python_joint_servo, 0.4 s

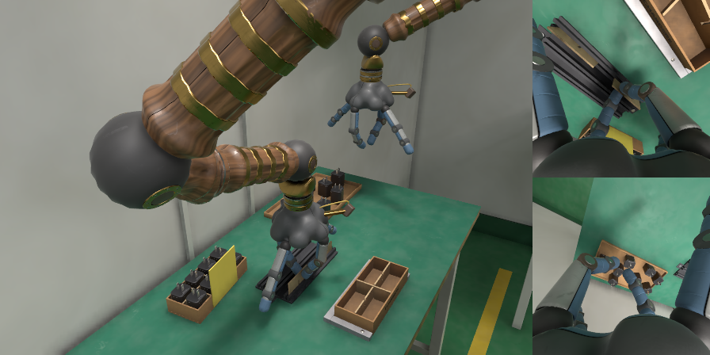R joints 49 80 -119 94 76 -62 -39, 656 -290 193, 0 0 -100, 0 100 0, 15, tips 0 -17 179, 146 0 157, 0 17 179, -146 0 157. L joints 53 52 -126 103 43 -68 89, 473 119 45, 2 -7 -100, -95 -30 0, 0, tips 0 9 179, 146 0 158, 0 -9 180, -146 0 158. Torso joints 601. Camera -131 642 682, 73 -52 -45, -60 -80 -4
right.servo_j([0.855, 1.391, -2.078, 1.643, 1.326, -1.087, -0.674])
right.gripper.move(0.015)
right.move_thumb(0.000, -0.017, 0.179)
right.move_index(0.146, 0.000, 0.157)
right.move_middle(0.000, 0.017, 0.179)
right.move_ring(-0.146, 0.000, 0.157)
left.servo_j([0.924, 0.914, -2.197, 1.802, 0.743, -1.181, 1.546])
left.gripper.move(0.000)
left.move_thumb(0.000, 0.009, 0.179)
left.move_index(0.146, 0.000, 0.158)
left.move_middle(0.000, -0.009, 0.180)
left.move_ring(-0.146, 0.000, 0.158)
torso.move(0.601)

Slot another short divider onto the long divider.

right.servo_j([0.854, 1.389, -2.078, 1.642, 1.325, -1.086, -0.675])
right.gripper.move(0.016)
left.servo_j([0.908, 0.987, -2.207, 1.913, 0.779, -1.212, 1.473])
left.move_thumb(0.000, -0.012, 0.164)
left.move_index(0.133, 0.000, 0.168)
left.move_middle(0.000, 0.021, 0.156)
left.move_ring(-0.133, 0.000, 0.168)
torso.move(0.602)
